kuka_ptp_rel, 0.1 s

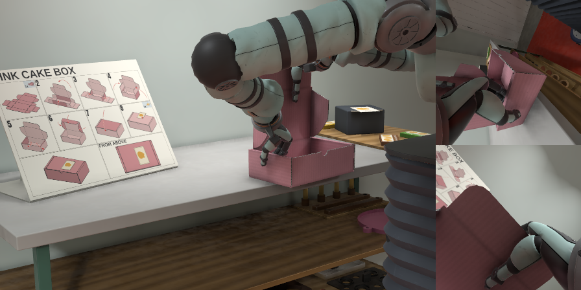R joints 74 17 -66 102 38 -114 118, 530 83 202, 51 5 -86, 85 8 52, 81, tips 13 -11 103, 18 89 104, 3 89 105. L joints 41 75 -60 123 61 -32 -20, 436 200 50, 50 4 -87, -9 100 0, 15, tips 13 -24 104, 17 -52 105, 3 -50 105. Torso joints 237. Base. Camera -718 1144 385, 81 -56 -20, -57 -82 -2

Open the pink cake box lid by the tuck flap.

R: PTP_REL {A1 -0.36, A2 -0.03, A3 -2.27, A4 1.02, A5 -3.09, A6 -1.42, A7 2.77}
L: PTP_REL {A1 0.05, A2 0.08, A3 0.04, A4 0.07, A5 0.07, A6 -0.02, A7 0.02}
L: GRIP(7.1)
L: SET_thumb({thumb_x -0.5, thumb_y -1.4, thumb_z 0.0})
L: SET_index({index_x 0.0, index_y 1.1, index_z 0.0})
L: SET_middle({middle_x 0.0, middle_y 1.8, middle_z 0.1})
